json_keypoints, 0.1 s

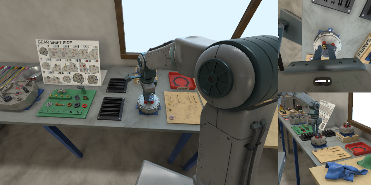R 428 299 116, 1 0 -100, 81 58 1, 21. Base. Head 21 46. Camera -1 178 616, 65 24 -72, 35 -94 0
{"arm": {"points": [427.5, 298.9, 236.2, 411.5, 287.2, 116.1, 444.8, 311.2, 116.3]}, "base": [0.0, 0.0, 0.000], "head": [0.359, 0.809]}

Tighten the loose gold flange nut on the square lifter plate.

{"arm": {"points": [426.5, 299.4, 236.1, 418.3, 281.3, 116.0, 435.5, 318.6, 116.2]}, "head": [0.356, 0.809]}
